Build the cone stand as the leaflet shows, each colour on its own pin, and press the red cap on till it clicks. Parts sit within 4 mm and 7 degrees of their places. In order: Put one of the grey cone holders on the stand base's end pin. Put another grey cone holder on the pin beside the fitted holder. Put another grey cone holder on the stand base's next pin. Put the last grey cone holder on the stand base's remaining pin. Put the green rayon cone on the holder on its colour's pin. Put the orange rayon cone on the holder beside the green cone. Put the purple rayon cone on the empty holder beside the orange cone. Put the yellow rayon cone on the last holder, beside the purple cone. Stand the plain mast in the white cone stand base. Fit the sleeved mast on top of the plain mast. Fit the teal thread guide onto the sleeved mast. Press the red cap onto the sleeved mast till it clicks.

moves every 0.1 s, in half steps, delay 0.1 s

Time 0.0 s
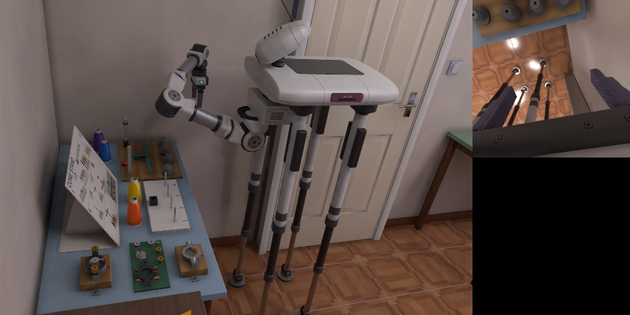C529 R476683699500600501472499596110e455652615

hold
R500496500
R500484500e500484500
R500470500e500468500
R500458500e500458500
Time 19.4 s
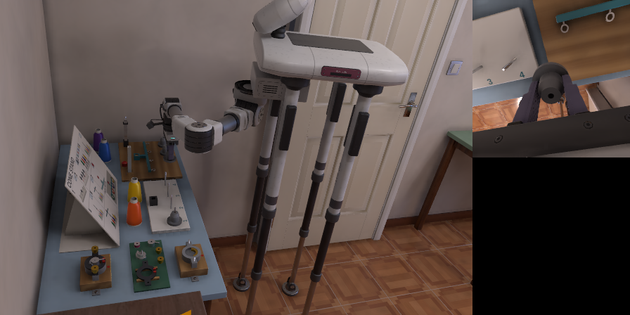C529 R455722633500600500472500596033e492653551

R519488391
R519488391
R521488390
R521488390
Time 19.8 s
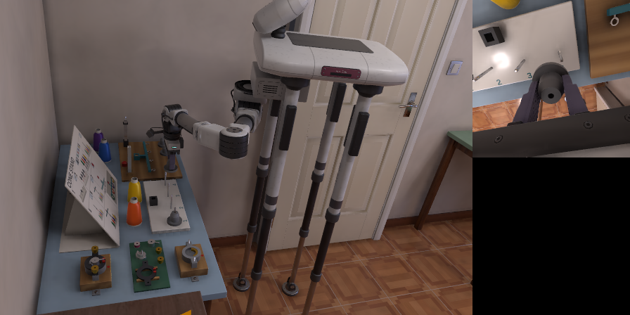C529 R459719610500600500472500596033e520650543

R519490391497500499500
R518494394
R517502401
R511522435
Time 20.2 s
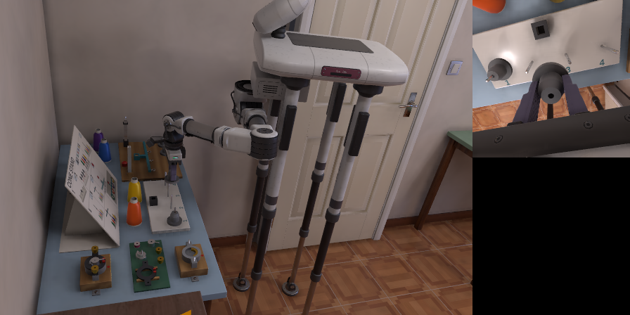C529 R464717586500600499472501596033e542648543

R504536471
R501528493
hold
hold
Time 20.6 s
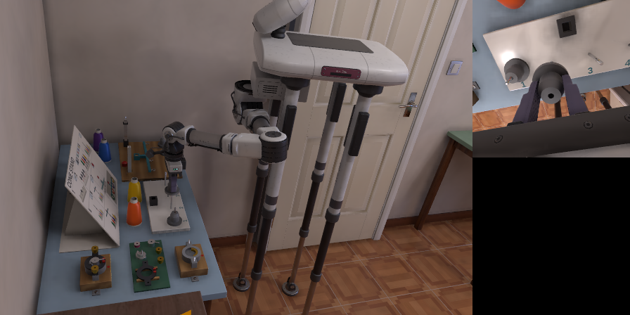C529 R465722577500600499472501596033e548650543

hold
R498508501
R496518502501500502500
R497522504
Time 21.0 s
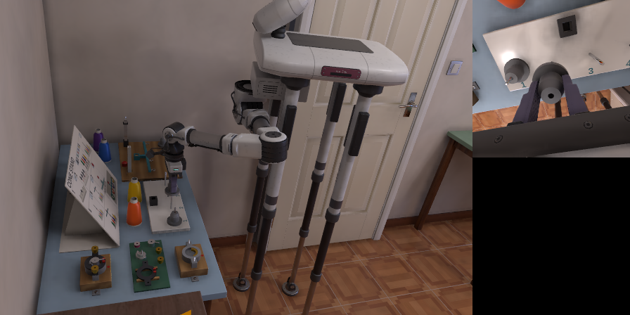C529 R465723577500600499472501596033e548651543

R498522501
R500522500
R500522500
R500524500
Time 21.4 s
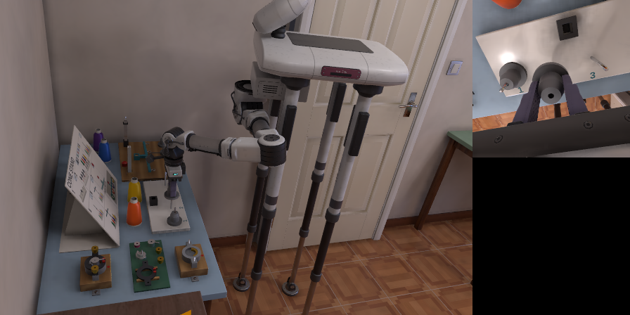C529 R465728577499600499472500596033e548653543

R500524500
R500524500
R500526500
R500532500
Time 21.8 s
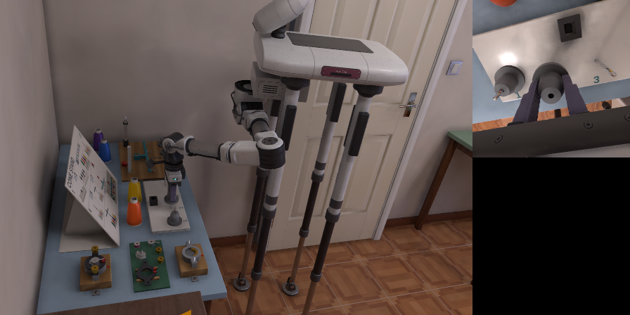C529 R465734577499600499472500596033e547657543

R500538500
R500536500
R500528500
R500514500
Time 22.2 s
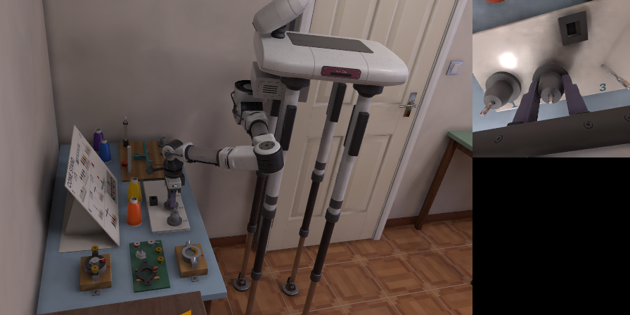C529 R465741577499600499472500596033e546660543

hold
R500500500
hold
R500500500500500500523
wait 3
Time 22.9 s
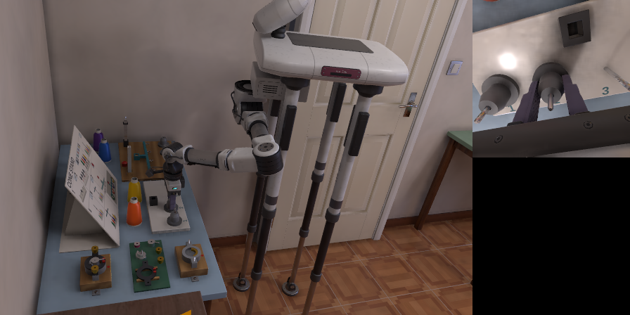C529 R465742577499600499472501596033e546661543

hold
hold
hold
hold
R500476500e503492501
